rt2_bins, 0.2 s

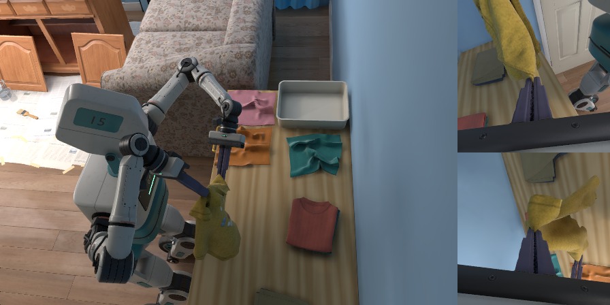R 378 -112 486, 57 0 -82, -76 37 -53, 3. L 372 79 266, -9 -84 -53, -97 19 -12, 3. Base. Camera 656 -701 1493, -18 58 -79, 98 14 -11

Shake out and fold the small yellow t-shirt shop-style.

0 127 129 126 128 127 128 255 128 141 139 145 117 138 255 128 128 128
